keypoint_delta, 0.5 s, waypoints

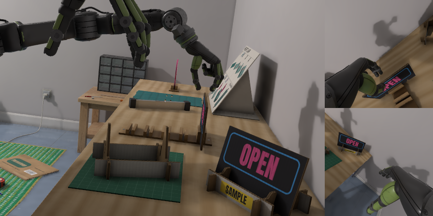R -84 67 584, 0 100 0, 100 0 6, 96, tips 15 -12 123, 21 106 124, 4 106 125, -13 107 122, -28 104 102. L 156 214 1292, 7 100 0, -99 7 12, 25, tips 15 -27 124, 24 -67 125, 7 -67 125, -10 -40 66, -21 -39 59. Base. Camera 392, 3 22 97, 99 -11 0

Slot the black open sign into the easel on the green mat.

R500500500 L506516514506500498497500503t500500500i500500500m500501500r500500500l500500500 B500499500
